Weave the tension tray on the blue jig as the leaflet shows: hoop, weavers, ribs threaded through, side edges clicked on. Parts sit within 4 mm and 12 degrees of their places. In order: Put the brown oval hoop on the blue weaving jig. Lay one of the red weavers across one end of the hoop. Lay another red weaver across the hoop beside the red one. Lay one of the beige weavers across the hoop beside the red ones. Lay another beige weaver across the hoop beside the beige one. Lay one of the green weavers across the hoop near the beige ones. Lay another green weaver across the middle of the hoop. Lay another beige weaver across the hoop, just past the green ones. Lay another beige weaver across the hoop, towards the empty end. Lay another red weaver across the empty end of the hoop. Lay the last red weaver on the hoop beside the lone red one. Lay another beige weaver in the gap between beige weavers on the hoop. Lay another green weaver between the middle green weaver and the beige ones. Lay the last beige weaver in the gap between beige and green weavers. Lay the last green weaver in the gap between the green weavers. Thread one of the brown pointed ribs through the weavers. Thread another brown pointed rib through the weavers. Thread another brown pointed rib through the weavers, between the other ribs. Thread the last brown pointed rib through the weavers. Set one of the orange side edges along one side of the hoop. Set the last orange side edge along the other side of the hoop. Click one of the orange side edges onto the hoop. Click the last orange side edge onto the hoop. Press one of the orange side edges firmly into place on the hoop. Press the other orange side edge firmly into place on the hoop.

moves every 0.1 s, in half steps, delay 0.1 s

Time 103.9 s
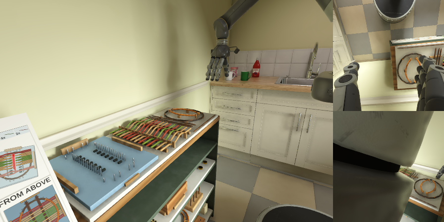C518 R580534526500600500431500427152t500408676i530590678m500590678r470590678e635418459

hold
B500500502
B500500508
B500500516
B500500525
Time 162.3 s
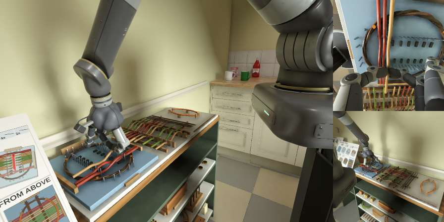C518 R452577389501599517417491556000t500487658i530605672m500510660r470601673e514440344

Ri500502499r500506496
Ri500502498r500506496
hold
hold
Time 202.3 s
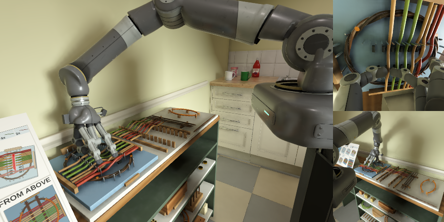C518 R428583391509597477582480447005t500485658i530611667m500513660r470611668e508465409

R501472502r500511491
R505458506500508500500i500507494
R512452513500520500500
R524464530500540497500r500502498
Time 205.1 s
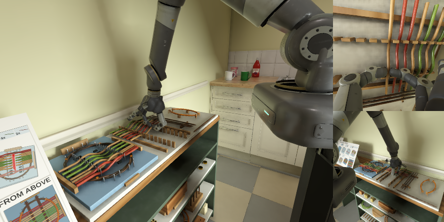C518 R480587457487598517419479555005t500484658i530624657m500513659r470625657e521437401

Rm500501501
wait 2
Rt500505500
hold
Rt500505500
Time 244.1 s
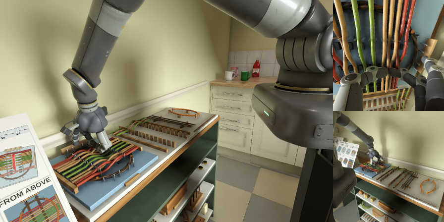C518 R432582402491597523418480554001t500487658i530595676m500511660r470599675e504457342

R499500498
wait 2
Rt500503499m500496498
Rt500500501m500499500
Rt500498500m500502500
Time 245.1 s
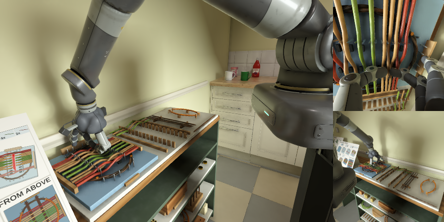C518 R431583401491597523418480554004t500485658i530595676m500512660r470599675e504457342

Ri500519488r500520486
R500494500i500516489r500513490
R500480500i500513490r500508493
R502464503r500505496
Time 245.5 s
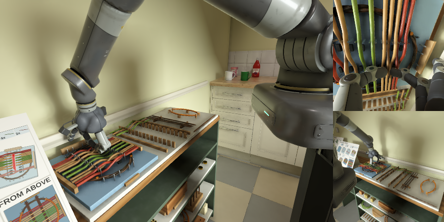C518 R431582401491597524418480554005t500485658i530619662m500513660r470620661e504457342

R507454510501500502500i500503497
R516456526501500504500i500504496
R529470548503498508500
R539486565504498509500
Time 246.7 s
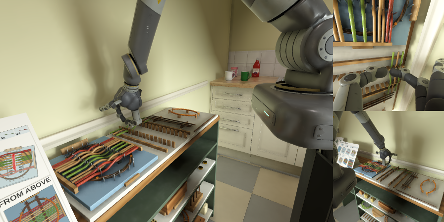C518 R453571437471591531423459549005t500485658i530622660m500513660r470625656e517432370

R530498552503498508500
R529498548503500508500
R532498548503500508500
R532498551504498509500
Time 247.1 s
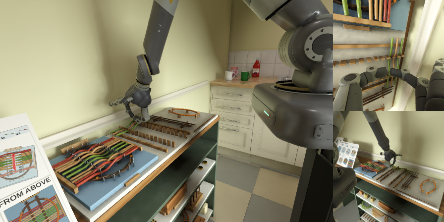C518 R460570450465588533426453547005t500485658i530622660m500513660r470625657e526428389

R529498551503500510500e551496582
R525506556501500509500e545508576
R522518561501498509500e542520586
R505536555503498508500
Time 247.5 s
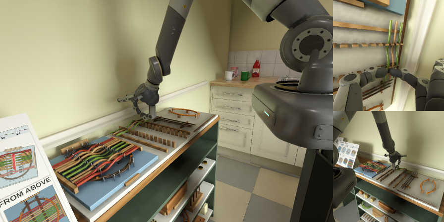C518 R466571462459584535429447546005t500485658i530622660m500513660r470625657e536428407

R484550539501500504500
R475556520
R477548512
R485536510
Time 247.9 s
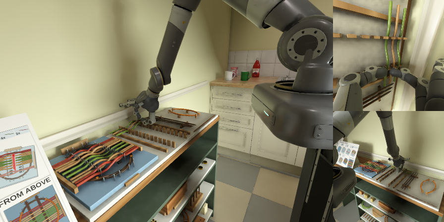C518 R463582470457583535430445545005t500485658i530622660m500513660r470625657e536437420

R489528508
R492518503
hold
Ri500502498
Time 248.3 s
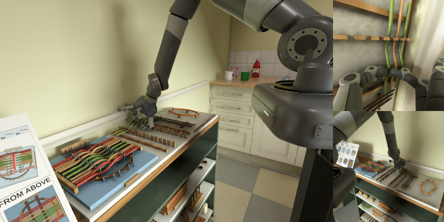C518 R461587471457583535430444545005t500485658i530622659m500513660r470625657e532443423

R500500500i500503497
hold
hold
Rt500502500i500504496m500498500
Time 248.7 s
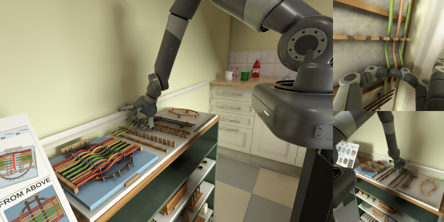C518 R461587471457583535430444545005t500485658i530622659m500513660r470625657e532443423

Rt500505500i500503497m500495500
hold
Rt500504500m500501500
Rt500500499i500502498m500497498r500499501
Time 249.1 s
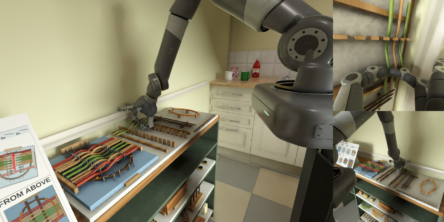C518 R461586471457583535430444545001t500488658i530622660m500512661r470625657e532443423

Rt500501498i500499500m500494496r500494505
Ri500497502r500493506
Rt500502498i500497503m500494497r500492506
Rt500503498i500497503r500492506
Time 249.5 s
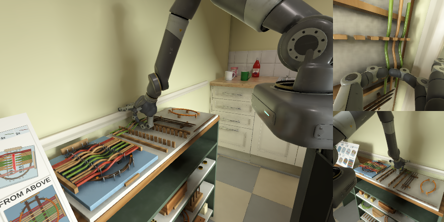C518 R461586472456583535431444545001t500487658i530620661m500511660r470619661e532443423

Rt500504498i500496504m500494498r500492506
Ri500494505m500493497r500492505
R502498499t500505497i500492506r500492505
R502490499t500506497i500492506m500492496r500492505
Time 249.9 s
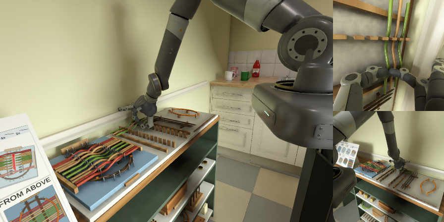C518 R461586472456582536431443545000t500487658i530619663m500510660r470615664e533443423

R503482498t500506496i500492506r500492505
R505472497i500492505r500492505
R510468493i500494504r500492505
R521472488i500496503r500492504
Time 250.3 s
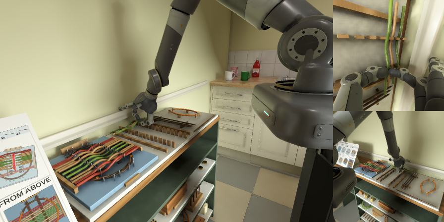C518 R461582471456583535430444545000t500487658i530610669m500510660r470607669e534439421

R534484478i500494503r500492504
R543494471i500497502r500493504
R547504466
R548506468i500497501r500496502
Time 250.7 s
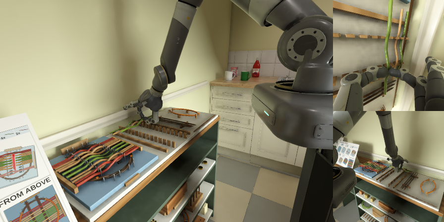C518 R470578466457583535430444545000t500487658i530604672m500510660r470597675e538434419

R533514477i500499500
R515520490i500499500
R503518498i500496502
R500508500
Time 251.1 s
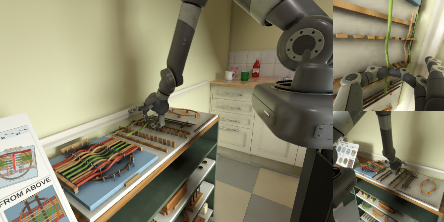C518 R476581461457583535430444545000t500487658i530603673m500510660r470594676e541433421

hold
hold
R500504500498500497500i500498501
R498508501494502492500
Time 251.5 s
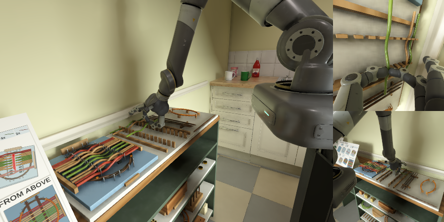C518 R476582461457583535430445545000t500487658i530598675m500511660r470594676e541434421

R498512501
R499514498
R501512502
R500510500
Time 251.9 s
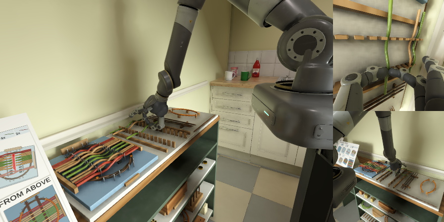C518 R476585461460585533429448547000t500487658i530597676m500511660r470594676e538435420

hold
R500504500
hold
hold
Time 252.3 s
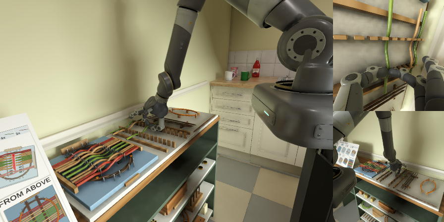C518 R475586462460585533429448547000t500487658i530597676m500511660r470594676e538436421

Rt500504497i500499500m500494497
Rt500502499m500498499
Rt500499500i500501500m500501500
Rt500498500i500501500m500502500
Rt500497500m500502500
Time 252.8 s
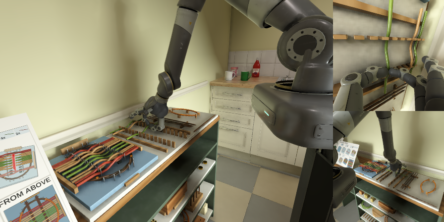C518 R475586462460585533429448547001t500487658i530597676m500511660r470594676e538436421

Rt500498500
Ri500505497m500501500r500506497
Ri500515491r500518491
R502498499i500516490r500520489
R505490497497500500500i500516489r500518488
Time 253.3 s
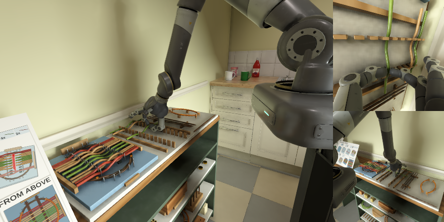C518 R475586462460585533429448547005t500485658i530603673m500513660r470601673e538436421

R507486495497500495500i500514490r500512491
R503490498492500486500i500511492r500510492
R494496499486500478500
R490498500484502474500i500502498r500504497
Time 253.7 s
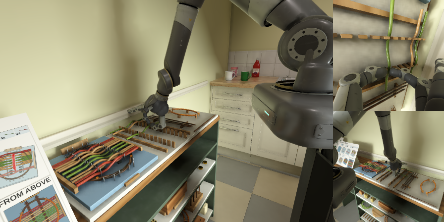C518 R477584461464588531426453549005t500485658i530622659m500513660r470621660e536434417

R492498499484502474500i500502498
R492498499485502476500
R491500501487502475500e445530451
R494510502492502481500r500502498e456530470
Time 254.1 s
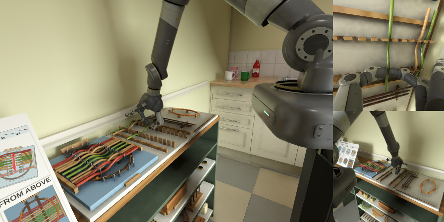C518 R475584460481596519420474554005t500485658i530622659m500513660r470623658e525436405

R497518500r500502498e477522492
R503514500499500498500i500503497e491512501
hold
Rr500503497
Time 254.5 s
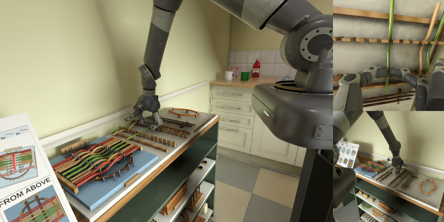C518 R475587461490598515419483555005t500485658i530622659m500513660r470623659e518441401

hold
Ri500504496
R500500500
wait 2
Rt500505500i500503498r500502498
hold
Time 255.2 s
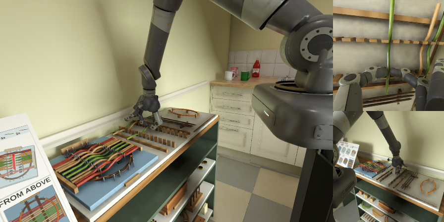C518 R475587460490598515419483555005t500485658i530622659m500513660r470623659e518441401

Rt500505500
Rt500500499m500496498
Rt500500498i500496504m500493497r500500499
Ri500493506r500498502
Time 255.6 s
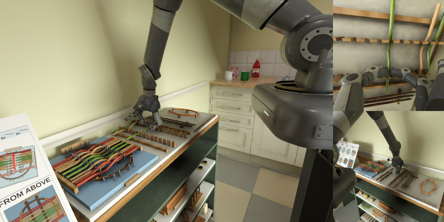C518 R475587460490598515419483555003t500488658i530624657m500514661r470622660e519441401

Rt500502499i500493506r500497502
Rt500502499i500495504m500496499r500499501
Rt500503499i500495504r500499501
Ri500495504
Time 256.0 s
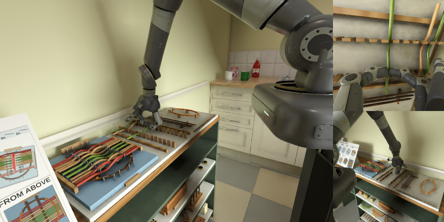C518 R475587460490598515419483555001t500487658i530618663m500511659r470616664e519441401

R500496500
R500484500t500503498m500496498r500499501
R500466500t500504498m500494497r500498502
R500452500i500498501m500493497r500497502
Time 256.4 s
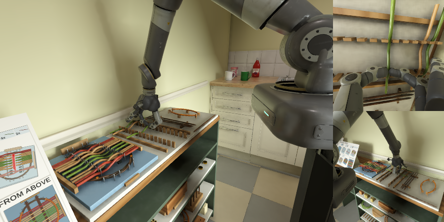C518 R475585460490598515419483555001t500487658i530613667m500511660r470616665e519440401

R493444490t500505497i500497502m500493496r500496503
R482442471t500506497i500495503m500492496r500497502
R467454447502500499500i500494504r500498501
R459478429i500494504
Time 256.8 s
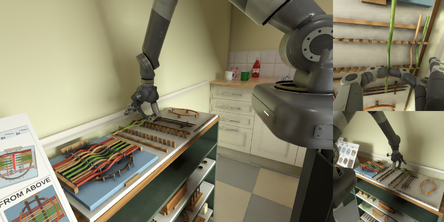C518 R473574457489598515419482555001t500487658i530610669m500511660r470610669e522433395

R449496416503500500500i500494503r500497502
R444500412i500497502r500495503
R445500409503500500500i500498501
R444500408i500497501
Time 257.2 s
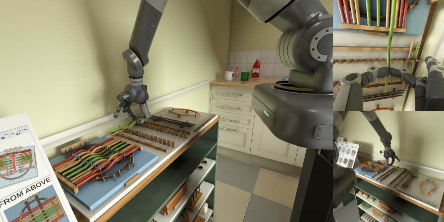C518 R464571442489598517419481555001t500487658i530603673m500511660r470608670e519432381

R444502408502498499500i500498501r500497501
R445502409i500498501r500497501
R444502408503500500500i500497501r500497501
R445502409i500498501r500495502
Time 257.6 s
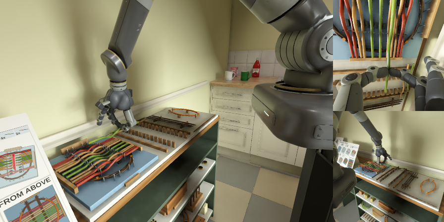C518 R450571420489598518418481554001t500487658i530601674m500511660r470602673e515435366

R452508419503500500500i500498501r500495502
R462518436i500497501r500495502
R475528459e484530467
R487532482
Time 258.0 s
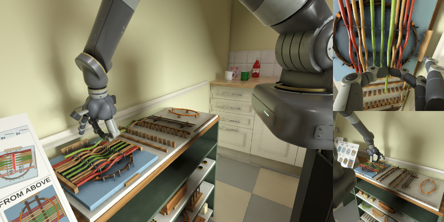C518 R440572403489597520418480554001t500487658i530598675m500511660r470597675e512440353

R495526493
hold
R501502502
hold
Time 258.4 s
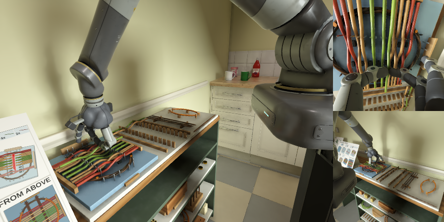C518 R437578399489597521418480554001t500487658i530595676m500511660r470595676e510444351

hold
hold
R502510499503500500500
R500520500506498498500
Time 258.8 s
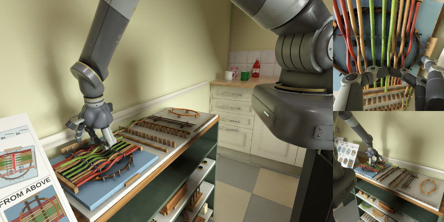C518 R437578399489597520418480554001t500487658i530595676m500511660r470595676e509444351

R498522497505498497500
R497514495503500498500
R497508495
R495502493
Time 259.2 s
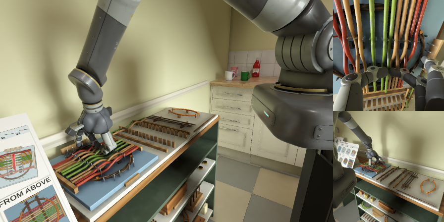C518 R437582399491597523418479553001t500487658i530595676m500511660r470595676e508448348

R497500495
R499500498
hold
hold
Rt500503498m500496498
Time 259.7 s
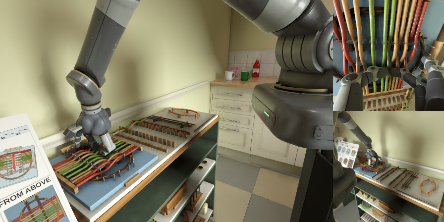C518 R436583398491597524418479553000t500487658i530595676m500511660r470595676e507449348

Rt500499500m500499500
Rt500498500m500502500
Rt500497500m500503500
Rm500503500
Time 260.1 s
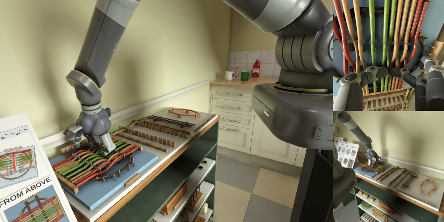C518 R436583398491597524418479553002t500486658i530595676m500512660r470595676e507449348

Rt500498500i500514492r500514493
Ri500517491r500517491
Ri500517490r500517490
R500494500i500515490r500516489
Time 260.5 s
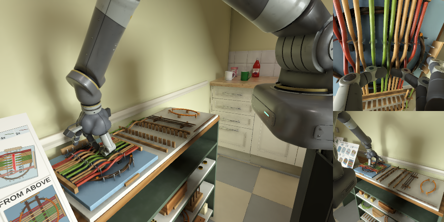C518 R436583398491597524418479553007t500484658i530609669m500514660r470608669e507449348

R500484500i500513490r500513490
R500470500r500509492
R500460500i500505496r500505496
R500460500
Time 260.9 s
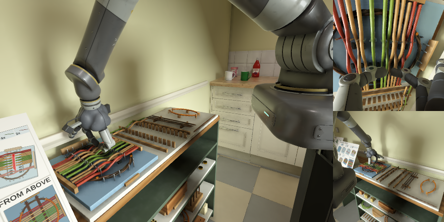C518 R436578398491597524418479553007t500484658i530623659m500514660r470622659e509447348

R500468500i500501499
R500480500
R500490500
hold
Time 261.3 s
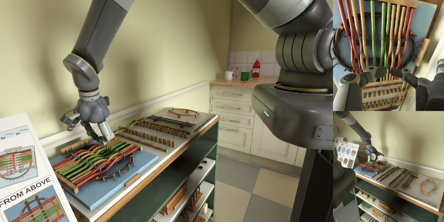C518 R436572398491597524418479553007t500484658i530624658m500514660r470625657e511443347

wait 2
Ri500488510r500490508
Ri500483513r500483513
Ri500483512r500484512
Ri500482511r500482511
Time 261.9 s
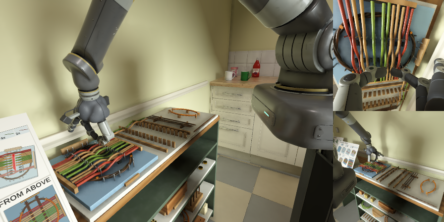C518 R437572398491597524418479553007t500484658i530615665m500514660r470616664e512443347

Ri500481510r500481510
Ri500481509r500481509
Ri500480508r500480508
Ri500480507r500480507
